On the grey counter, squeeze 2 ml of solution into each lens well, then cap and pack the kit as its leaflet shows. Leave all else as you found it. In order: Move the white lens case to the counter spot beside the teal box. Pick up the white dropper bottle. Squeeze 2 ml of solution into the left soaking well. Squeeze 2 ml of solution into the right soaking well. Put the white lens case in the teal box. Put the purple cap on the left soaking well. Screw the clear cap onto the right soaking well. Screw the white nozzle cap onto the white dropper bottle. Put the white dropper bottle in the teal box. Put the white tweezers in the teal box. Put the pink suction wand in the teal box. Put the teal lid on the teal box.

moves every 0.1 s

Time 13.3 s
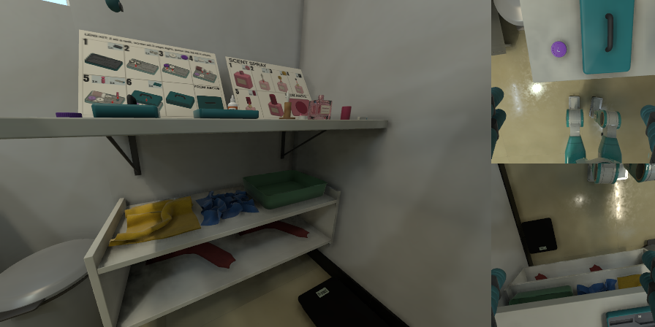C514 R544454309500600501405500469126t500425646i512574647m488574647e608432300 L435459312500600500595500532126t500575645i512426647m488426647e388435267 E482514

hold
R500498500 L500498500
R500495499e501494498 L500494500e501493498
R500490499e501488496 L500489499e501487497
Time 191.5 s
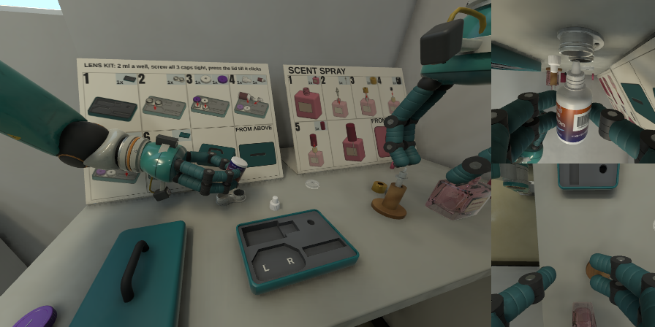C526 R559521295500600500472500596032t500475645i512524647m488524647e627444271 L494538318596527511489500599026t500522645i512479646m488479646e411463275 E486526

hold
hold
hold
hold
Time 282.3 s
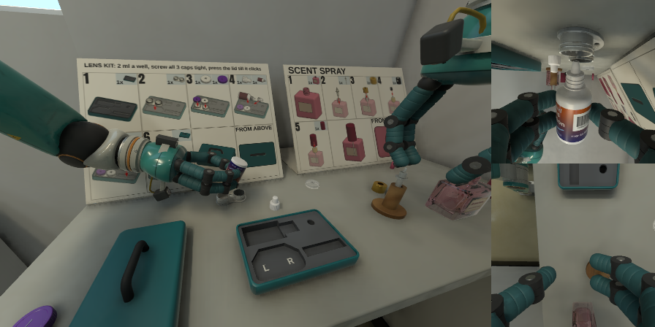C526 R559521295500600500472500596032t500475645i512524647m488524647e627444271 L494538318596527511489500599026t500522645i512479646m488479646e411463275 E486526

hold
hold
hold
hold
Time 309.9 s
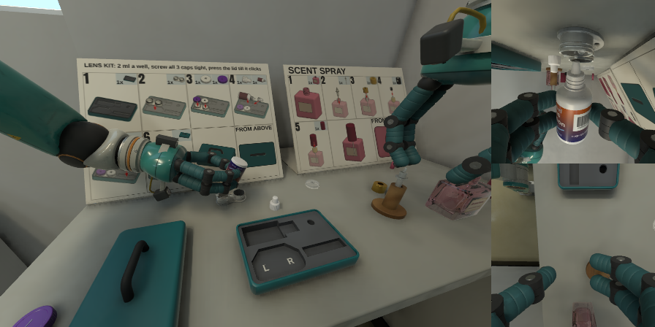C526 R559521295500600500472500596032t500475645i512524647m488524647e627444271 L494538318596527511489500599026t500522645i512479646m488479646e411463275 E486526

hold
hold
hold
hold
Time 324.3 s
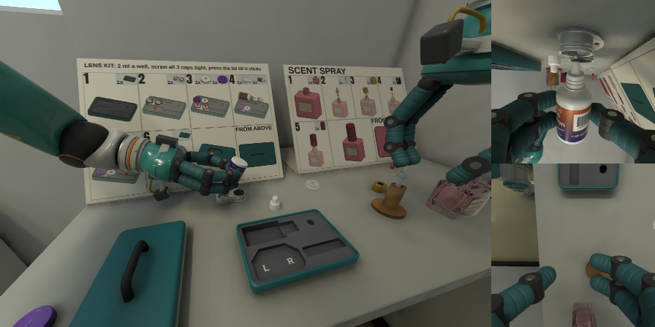C526 R559521295500600500472500596032t500475645i512524647m488524647e627444271 L494538318596527511489500599026t500522645i512479646m488479646e411463275 E486526

hold
hold
hold
hold
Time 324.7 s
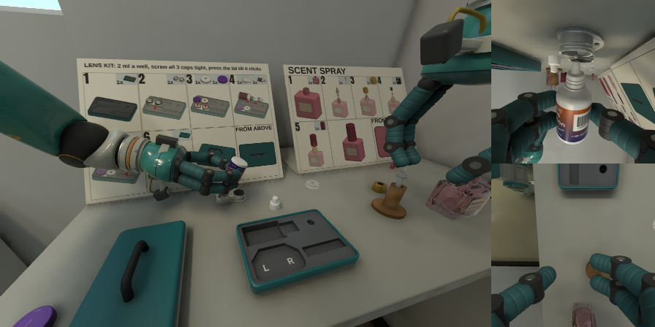C526 R559521295500600500472500596032t500475645i512524647m488524647e627444271 L494538318596527511489500599026t500522645i512479646m488479646e411463275 E486526

hold
hold
hold
hold
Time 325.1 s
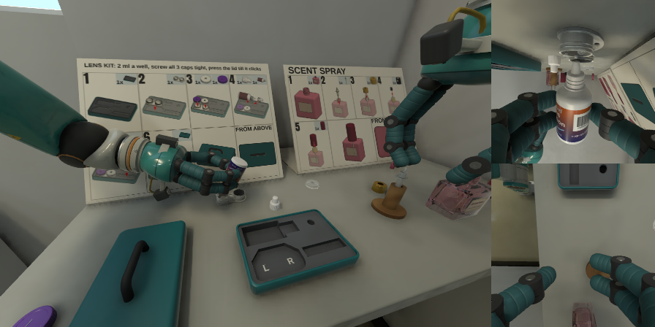C526 R559521295500600500472500596032t500475645i512524647m488524647e627444271 L494538318596527511489500599026t500522645i512479646m488479646e411463275 E486526

hold
hold
hold
hold
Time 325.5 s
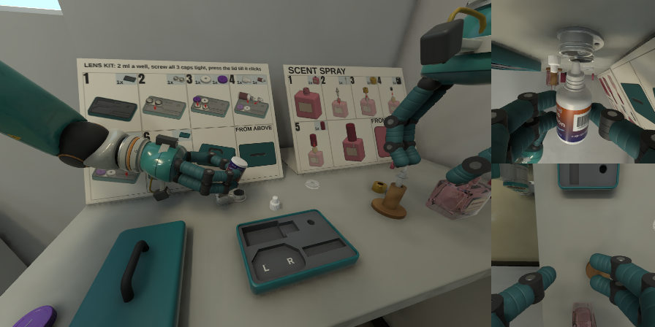C526 R559521295500600500472500596032t500475645i512524647m488524647e627444271 L494538318596527511489500599026t500522645i512479646m488479646e411463275 E486526

hold
hold
hold
hold
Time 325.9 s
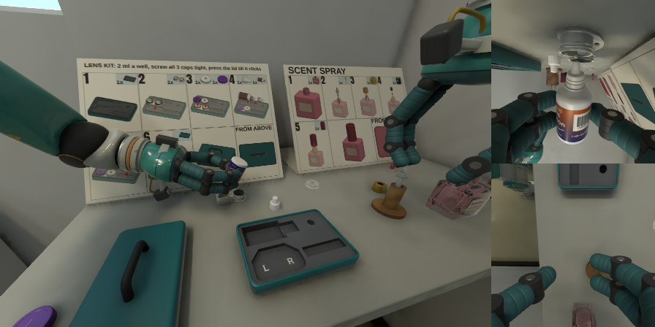C526 R559521295500600500472500596032t500475645i512524647m488524647e627444271 L494538318596527511489500599026t500522645i512479646m488479646e411463275 E486526

hold
hold
hold
hold
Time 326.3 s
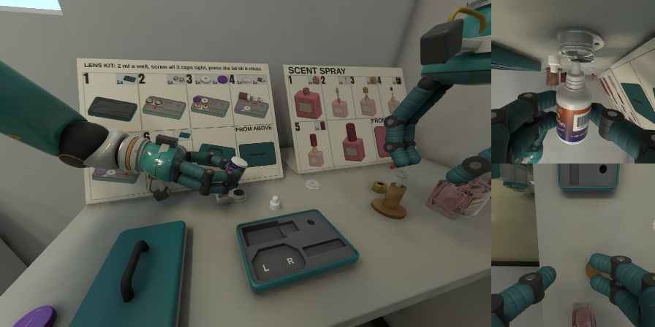C526 R559521295500600500472500596032t500475645i512524647m488524647e627444271 L494538318596527511489500599026t500522645i512479646m488479646e411463275 E486526

hold
hold
hold
hold
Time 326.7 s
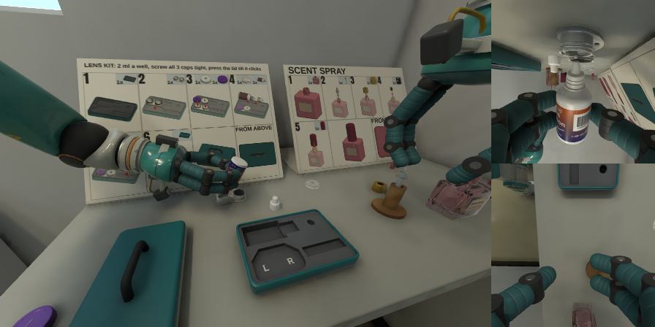C526 R559521295500600500472500596032t500475645i512524647m488524647e627444271 L494538318596527511489500599026t500522645i512479646m488479646e411463275 E486526

hold
hold
hold
hold
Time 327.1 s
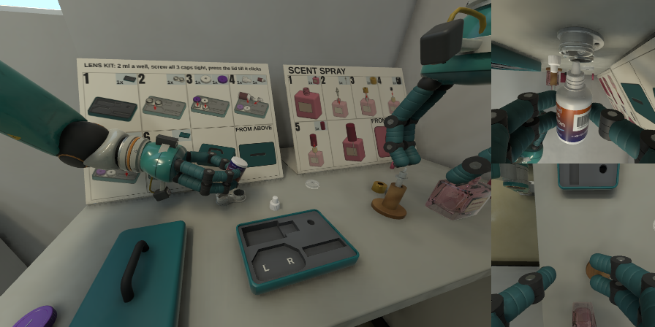C526 R559521295500600500472500596032t500475645i512524647m488524647e627444271 L494538318596527511489500599026t500522645i512479646m488479646e411463275 E486526

hold
hold
hold
hold
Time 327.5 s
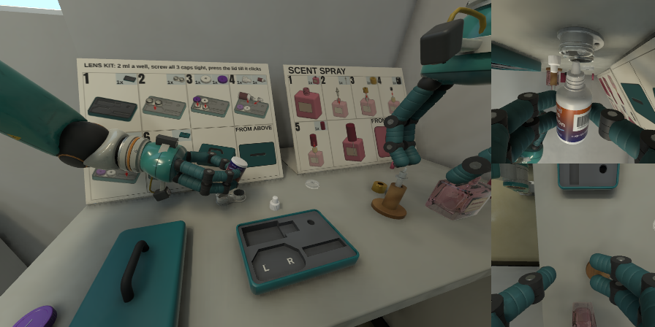C526 R559521295500600500472500596032t500475645i512524647m488524647e627444271 L494538318596527511489500599026t500522645i512479646m488479646e411463275 E486526

hold
hold
hold
hold
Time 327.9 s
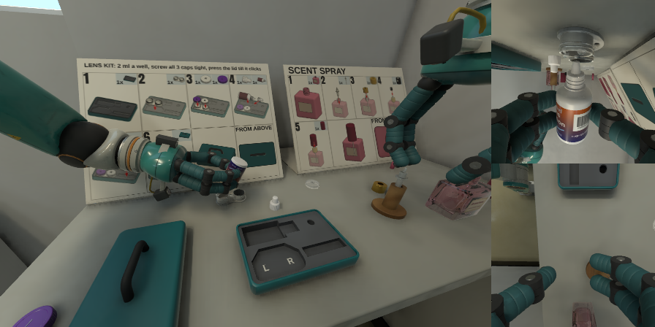C526 R559521295500600500472500596032t500475645i512524647m488524647e627444271 L494538318596527511489500599026t500522645i512479646m488479646e411463275 E486526

hold
hold
hold
hold
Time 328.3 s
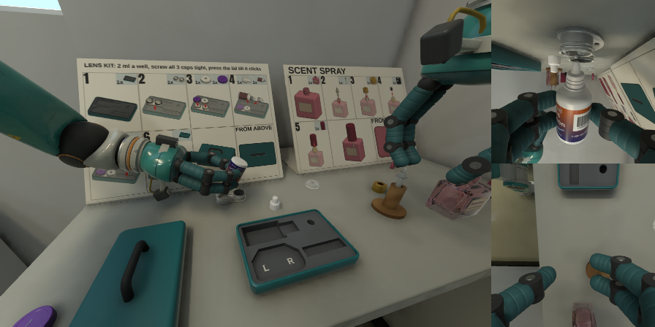C526 R559521295500600500472500596032t500475645i512524647m488524647e627444271 L494538318596527511489500599026t500522645i512479646m488479646e411463275 E486526

hold
hold
hold
Li500508498
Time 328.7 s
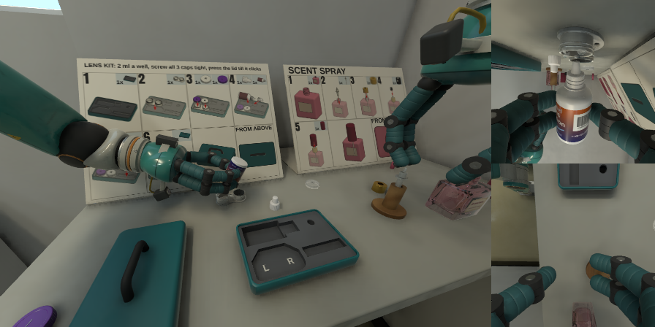C526 R559521295500600500472500596032t500475645i512524647m488524647e627444271 L494538318596527511489500599026t500522645i512479646m488479646e411463275 E486526

hold
hold
hold
hold
